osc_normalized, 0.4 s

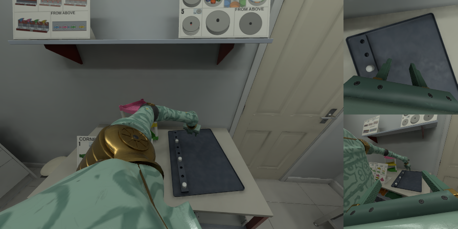R 349 -164 441, 1 100 -7, 99 0 16, 110. L 476 612 119, 30 28 -91, 64 -77 -2, 48. Base. Head 66 32. Camera 69 79 695, 35 77 -53, 91 -41 0

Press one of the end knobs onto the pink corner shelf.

[-0.003, 0.002, 0.001, 0.000, 0.000, 0.000, -1.00, -0.003, 0.001, 0.001, 0.000, 0.000, 0.000, 0.12, -0.398, 0.211, 0.000, 0.000, 0.000]
